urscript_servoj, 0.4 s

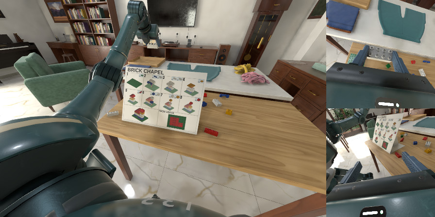R joints 21 37 12 113 -63 89 -44, 396 -204 978, 10 98 -19, 99 -10 3, 110. L joints 91 41 -30 51 -145 83 7, 665 532 1114, 73 26 -63, 33 -94 0, 62. Torso joints 257. Base. Head 36 37. Camera 100 51 1199, 65 47 -61, 59 -81 0
servoj([0.3687, 0.6488, 0.2091, 1.9698, -1.1030, 1.5568, -0.7705]) # right
rq_move(0) # right
servoj([1.5832, 0.7236, -0.5283, 0.8917, -2.5313, 1.4447, 0.1223]) # left
rq_move(111) # left
set_torso([0.257])
set_base([0.000, 0.000, 0.0000])
set_head([0.6254, 0.6504])

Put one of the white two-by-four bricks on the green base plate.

servoj([0.3681, 0.6492, 0.2102, 1.9705, -1.1024, 1.5570, -0.7704]) # right
servoj([1.5826, 0.7244, -0.5278, 0.8946, -2.5310, 1.4457, 0.1232]) # left
rq_move(137) # left
set_base([-0.001, 0.064, -0.0045])
